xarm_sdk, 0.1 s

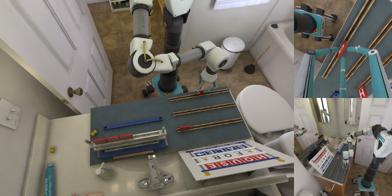R 406 -19 84, 0 -1 -100, 96 -27 0, 29, tips 0 -21 199, 18 10 200, -18 10 199. Base. Camera 737 -507 945, -45 16 -88, 42 90 -5
arm.set_servo_cartesian([405.7, -18.7, 83.7, -179.9, 0.4, 74.1])
arm.set_gripper_position(141)
arm.move_thumb(0.0, -20.9, 199.4)
arm.move_index(18.1, 10.3, 199.5)
arm.move_middle(-18.2, 10.3, 199.4)
base.move(0.0, 0.0, 0.0)

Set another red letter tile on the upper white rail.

arm.set_servo_cartesian([406.5, -18.7, 66.7, -180.0, 0.4, 74.1])
arm.set_gripper_position(142)
arm.move_thumb(0.0, -21.2, 199.0)
arm.move_index(18.8, 10.5, 199.2)
arm.move_middle(-18.9, 10.5, 199.1)
